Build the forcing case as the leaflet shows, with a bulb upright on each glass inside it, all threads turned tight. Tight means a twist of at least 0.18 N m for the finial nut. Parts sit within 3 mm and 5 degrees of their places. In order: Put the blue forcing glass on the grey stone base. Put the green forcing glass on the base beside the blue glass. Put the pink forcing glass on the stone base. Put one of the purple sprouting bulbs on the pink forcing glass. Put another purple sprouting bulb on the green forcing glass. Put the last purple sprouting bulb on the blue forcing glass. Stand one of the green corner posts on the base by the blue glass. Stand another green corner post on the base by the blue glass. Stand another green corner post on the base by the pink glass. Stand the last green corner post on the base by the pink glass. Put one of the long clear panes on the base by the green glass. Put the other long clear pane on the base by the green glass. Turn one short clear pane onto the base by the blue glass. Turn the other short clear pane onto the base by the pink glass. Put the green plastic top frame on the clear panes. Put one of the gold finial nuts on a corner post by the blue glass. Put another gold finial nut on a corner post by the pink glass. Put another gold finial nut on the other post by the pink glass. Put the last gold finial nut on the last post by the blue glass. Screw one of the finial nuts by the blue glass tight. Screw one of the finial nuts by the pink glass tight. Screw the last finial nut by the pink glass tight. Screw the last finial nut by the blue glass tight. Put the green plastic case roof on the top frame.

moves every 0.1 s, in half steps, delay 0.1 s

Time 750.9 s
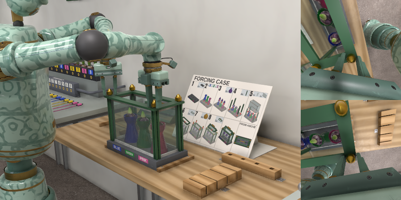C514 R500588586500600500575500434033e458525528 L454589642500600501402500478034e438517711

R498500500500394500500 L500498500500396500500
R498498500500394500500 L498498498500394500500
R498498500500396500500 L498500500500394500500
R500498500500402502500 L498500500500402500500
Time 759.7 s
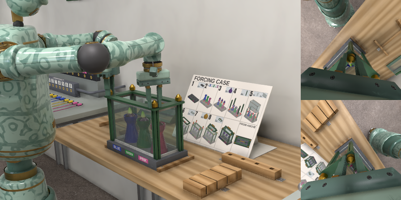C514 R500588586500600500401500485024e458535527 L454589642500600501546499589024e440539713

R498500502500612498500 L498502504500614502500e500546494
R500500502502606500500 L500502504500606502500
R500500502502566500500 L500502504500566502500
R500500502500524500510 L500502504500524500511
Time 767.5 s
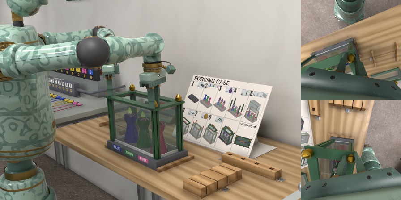C514 R500588586500600500446500416023e458530527 L455590642500600500496500600024e440534713

R498498502500570500500 L498500502500570500500
R500498500500570500500 L498500504500570500500
R500498500500570500500 L498500504500568500500
R500500500500570498492 L500500504500568500500
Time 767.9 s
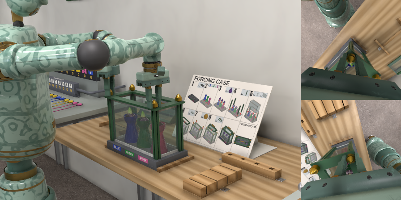C514 R500588586500600500413500451025e458532527 L454590642500600500544500590025e440538713

R498500502500568500500 L500500504502568498500
R498500502500566500504 L502500504502568498500
R498500500500566500500 L502500504500570500500
R498500500500570500500 L502500504500568500500
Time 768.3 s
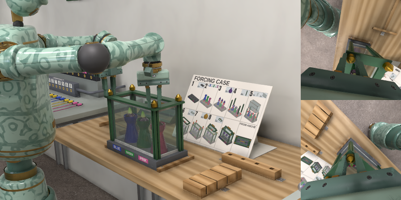C514 R500588586500600500400500499024e458535527 L454590642500600501581500558026e440543713

R498500500500570500500 L502500504500568498500e498530498
R498500500500568500500 L502500502500568498500
R498500502500564500500 L502500502500564500500
R498500502500540500500 L502500502502540500500
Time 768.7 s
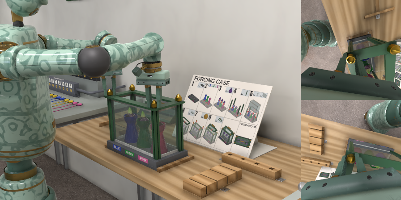C514 R500588586500600499412501548025e458537527 L454590642500600500599500512024e440549712

hold
hold
L500500500500500500500
hold
R500498500
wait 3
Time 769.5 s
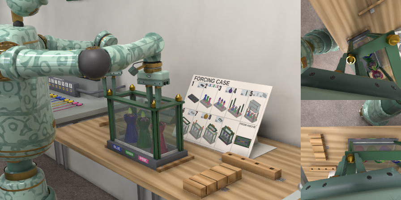C514 R500588586500600499422500562023e459538527 L454590642500600501600500495024e440550712

hold
hold
R498498500500500500512 L498500500500500500512
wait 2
R500500500
R500500500 L500498500
R498484500 L500486500500502500500
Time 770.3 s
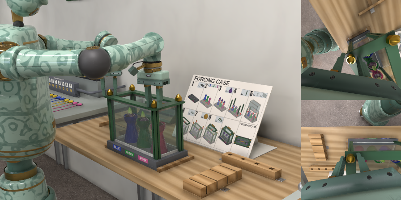C514 R500588586500600499422500562035e459538527 L454590642500600501600500495036e440550712

R498458500 L502468500500502498500
R493442491500496500500 L500452500500502498500
R488442479500486500500 L498440500
R480452455500470500500 L500444500
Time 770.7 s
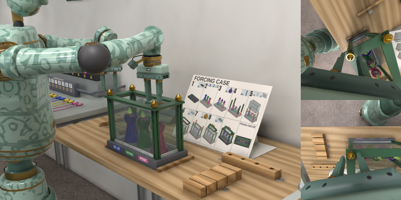C514 R500581585500600499421501561035e458534527 L455584642500600501600500494036e440545712

R472462430500456502500 L500456498
R463474413500444502500 L500474498
R458480401500436502500
R456488397500432502500
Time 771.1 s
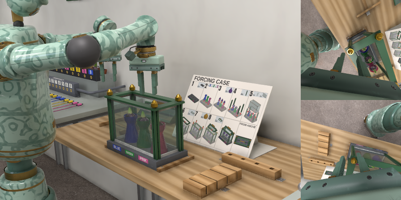C514 R494573572500600500406500535035e452528514 L455575642500600501600500494036e441537711

R456492397500432502500
R456496395498430500500
R456498395498430500500
R456498395498432502500
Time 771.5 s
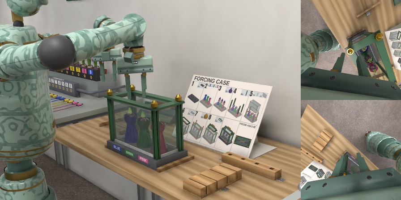C514 R485571550500600500401500484035e438526496 L455574642500600501600500494036e441537711

R458498397500432502500
R460498405500436502500
R465500416498446500500
R473500436498458500500
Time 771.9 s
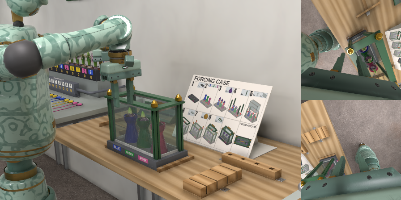C514 R476571528500600501421500439035e421527483 L455574642500600501600500494036e441537711

R482498455498470500500
R490498475498484502500
R495500490
hold
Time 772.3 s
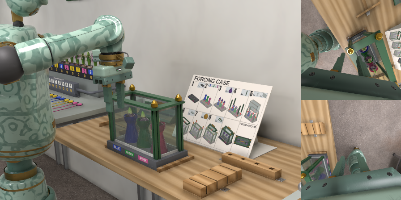C514 R472571518500600500437500423035e413530479 L455574642500600501600500494036e441537711

R498500500500500500500
hold
R500498500 B502501500
B507504500
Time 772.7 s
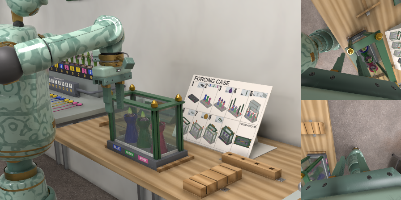C514 R472571518499600500437500422035e413530479 L455574642500600501600500494036e441537711

B513508500
B518511500
B521513501
B521513501
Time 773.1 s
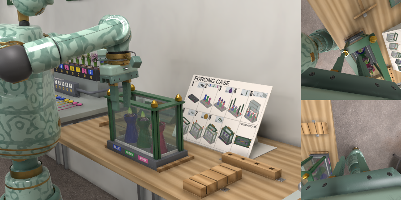C514 R478571522499600500437500422035e417530483 L460574646500600501600500494036e445537715

B520512500
B517510500
B512508500
hold
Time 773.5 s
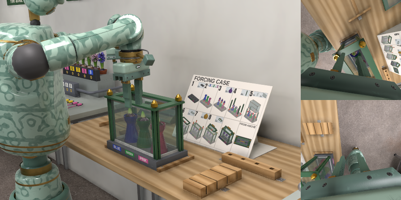C514 R486571528499600500437500422035e425530489 L468575652500600501600500494036e453537721

hold
hold
hold
L500500502
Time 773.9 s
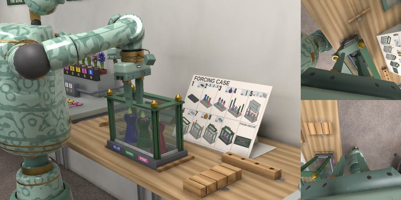C514 R485571528499600500437500422035e427530490 L468574652500600501600500494036e454537722

hold
hold
hold
hold
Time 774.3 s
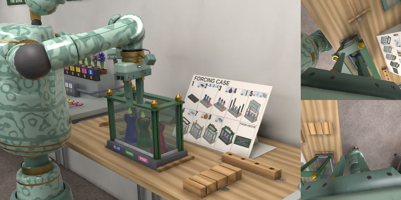C514 R486571528499600500437500422035e427530490 L468574653500600501600500494036e454536722

hold
L505502516500484500500
L511504533500464500500
L516508553500444500500
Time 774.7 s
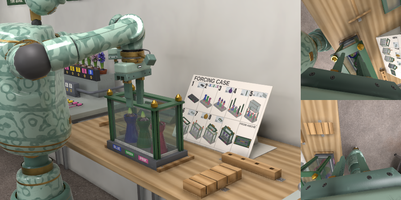C514 R486571528499600500437500422035e427530490 L469575655500600501600500502036e454536723

L521512567500428500500
L526514574500416498500
L526514580500412498500
L527512582500410500500
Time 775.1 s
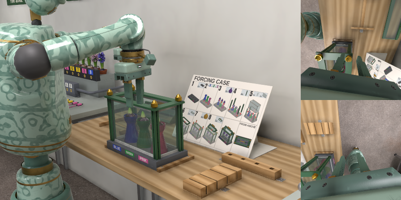C514 R486571529499600500437500422035e427530490 L474578669500600501584499554036e446535733

L529514582500408500500
L528514580502410500500
L529514582502408500500
L529514584500408498500
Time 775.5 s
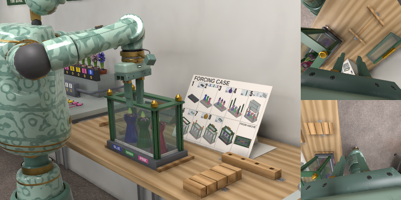C514 R486571529499600500437500422035e427530490 L481581687500600501531499595036e437534743

L529514582500410498500
L529514582500410500500
L529514582502410500500
L527514582502410500500
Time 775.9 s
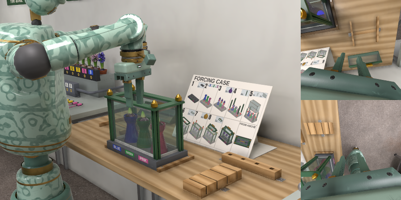C514 R486571529499600500437500422035e427530490 L487584705500600500464500593036e429534748

L527514582500408500500
L529514582500408498500
L529518582502410500500
L529522582502408500500
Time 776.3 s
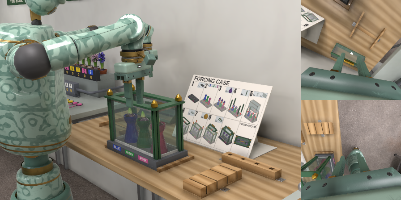C514 R486571529499600500437500422035e427530490 L493587722500600500413500549036e426534750

L528528580502410500500
L529540582502410500500
L526550578502412500500
L526566574502418498500
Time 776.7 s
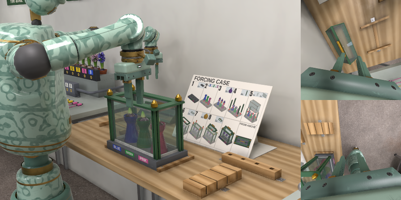C514 R486571529499600500437500422035e427530490 L499595740499600501401499484036e427536749

L523580564500426498500e525526484
L518590547500446498500e527532482
L512588531502466498500e525536482
L505572516502482500500
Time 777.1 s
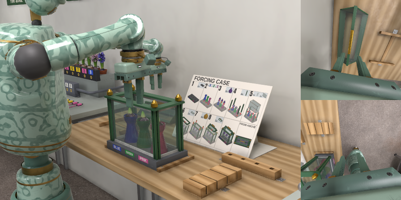C514 R486571529499600500437500422035e427530490 L504612753499600500420499440036e432541746

L502552504
L500526498
L498508498
L500500498500500498500
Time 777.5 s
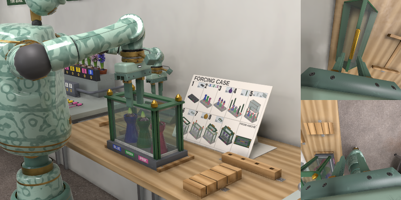C514 R486571529499600500437500422035e427530490 L504621754499600501424499435036e435547743

hold
hold
L498510498
L496522496
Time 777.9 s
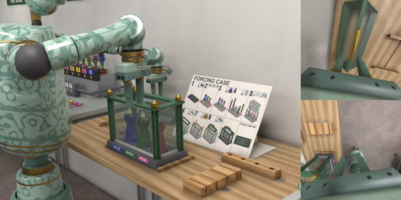C514 R486571529499600500437500422035e427530490 L504622754500600500424500435036e435547744

L498530496500502500500
L500530498
L500526498
L498520498
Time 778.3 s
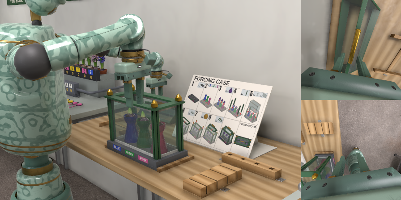C514 R486571529499600500437500422035e427530490 L504628753499600500423500436036e436550743

hold
L498502502
hold
L500500500500500500464
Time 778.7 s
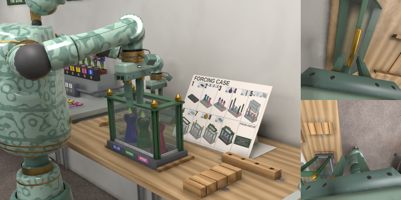C514 R486571529499600500437500422035e427530490 L504630753500600500423500436036e436551742

hold
hold
hold
L498490500
L498476500
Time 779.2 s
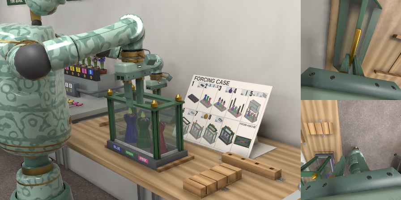C514 R486571529499600500437500422035e427530490 L504630753500600500423500436011e436551742

L500468500
L500468498
L500476498
hold
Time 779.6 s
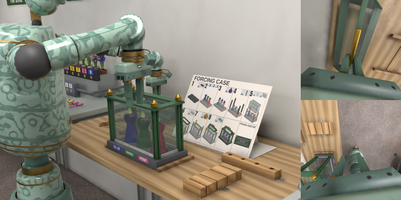C514 R486571529499600500437500422035e427530490 L504625753499600501423500436011e435549743

hold
hold
L500470498
L500438498
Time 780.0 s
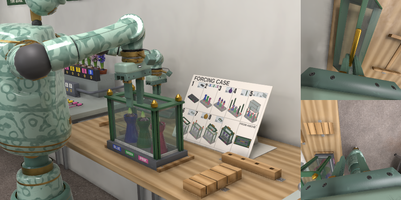C514 R486571529499600500437500422035e427530490 L504624753499600501423500436011e435548743

L498410494
L497396486e485450513
L496388478e485446511
L496388470e489448507
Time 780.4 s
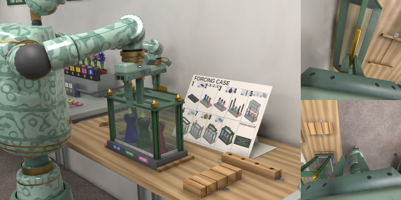C514 R486571529499600500437500422035e427530490 L504607752499600501423500436011e432540746

L493392460e486454505
L492396448e492452501
L489404435
L488414423
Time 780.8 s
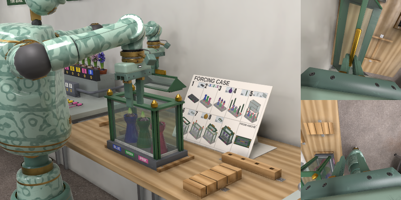C514 R486571529499600500437500422035e427530490 L502585744500600501423500436011e430530747

L487426411
L484438401
L482452395500502500500
L481464391
